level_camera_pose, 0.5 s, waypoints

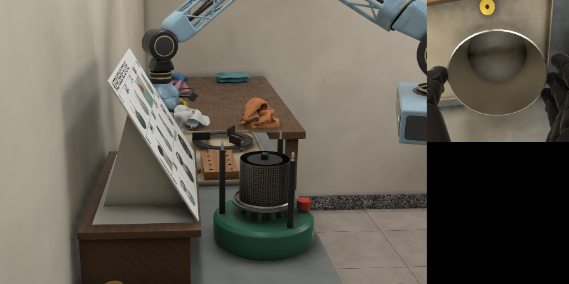R -143 475 1579, 0 100 -1, -12 -1 -99, 145, tips 0 -85 176, 30 83 178, 0 83 178, -30 83 178. Base. Camera 1369, 0 29 96, 100 0 0
R464619645500600499488499401145t500500500i500500500m500500500r500500500 B500500500

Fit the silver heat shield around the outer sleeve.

R464619644500600499488499401130t500508502i500492501m500491501r500493501
